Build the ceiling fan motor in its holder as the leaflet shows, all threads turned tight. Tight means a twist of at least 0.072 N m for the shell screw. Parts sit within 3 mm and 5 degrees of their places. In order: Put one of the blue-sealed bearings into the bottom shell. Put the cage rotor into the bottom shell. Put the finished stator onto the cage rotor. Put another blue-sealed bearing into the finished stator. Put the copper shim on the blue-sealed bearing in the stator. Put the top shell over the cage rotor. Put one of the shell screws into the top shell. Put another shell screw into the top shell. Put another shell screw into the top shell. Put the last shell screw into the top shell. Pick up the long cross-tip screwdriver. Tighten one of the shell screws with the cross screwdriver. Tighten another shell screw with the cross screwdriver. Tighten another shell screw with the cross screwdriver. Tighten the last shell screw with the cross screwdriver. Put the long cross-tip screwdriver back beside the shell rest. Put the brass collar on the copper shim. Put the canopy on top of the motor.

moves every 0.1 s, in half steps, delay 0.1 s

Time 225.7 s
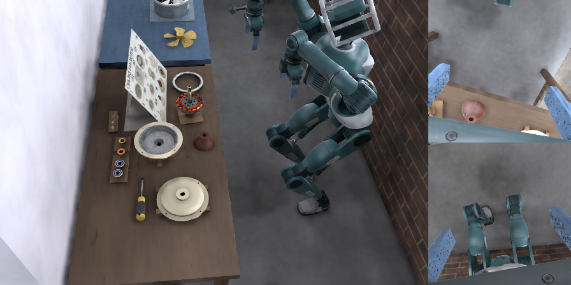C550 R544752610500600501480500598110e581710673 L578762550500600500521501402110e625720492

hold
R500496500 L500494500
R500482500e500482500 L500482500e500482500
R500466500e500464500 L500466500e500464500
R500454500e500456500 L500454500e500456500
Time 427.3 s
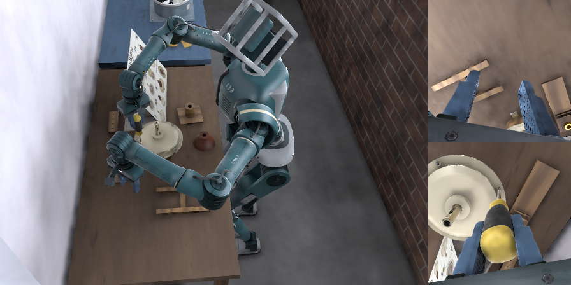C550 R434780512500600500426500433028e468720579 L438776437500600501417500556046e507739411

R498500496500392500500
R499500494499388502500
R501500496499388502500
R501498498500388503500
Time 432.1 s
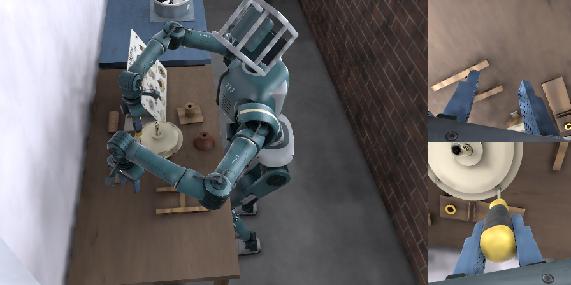C550 R434781511500600500546500411028e465727580 L438775437500600501417500556046e507739411

R500506503501614498500
R502506501501614498500
R502506504501614498500
R502504504501606498500
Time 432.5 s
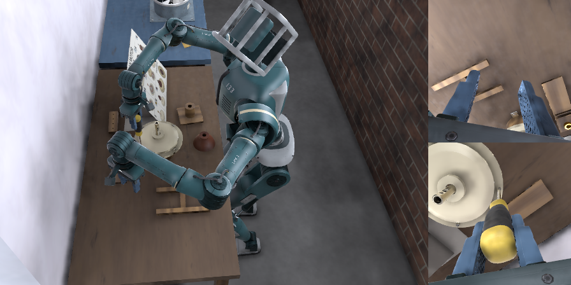C550 R434781512500600500462500408028e467722580 L438775437500600501417500556046e507739411

R502498501501560498500
R500492500500506500500
R500490497500450500500
R500494497500408500500
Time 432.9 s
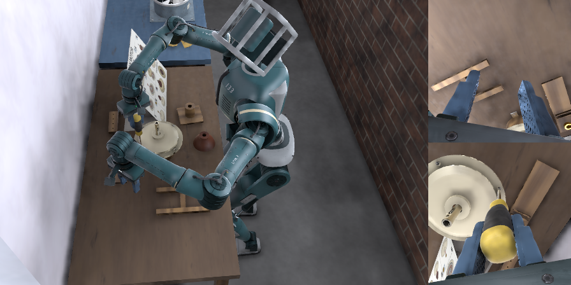C550 R434780512500600500429500429028e468720579 L438776437500600501417500556046e507739411

R500500497502392501500
R498500496500388503500
R501500496499388502500
R502498497500388500500
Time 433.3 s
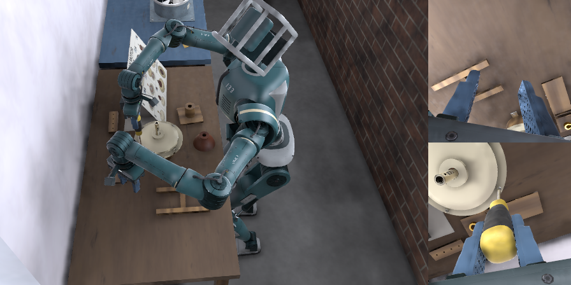C550 R434780511500600500504500400028e466724579 L438775437500600501417500556046e507739411

R501500498500388500500
R502500497499388502500
R503500500499388502500
R503498500502388501500
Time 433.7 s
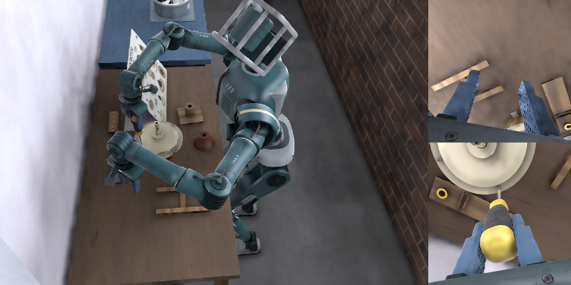C550 R434780511500600500571500430028e465727579 L438776437500600501417500556046e507739411

R503500500502388501500
R503500500500388500500e499504504
R503500500500388500500
R503500502499388502500
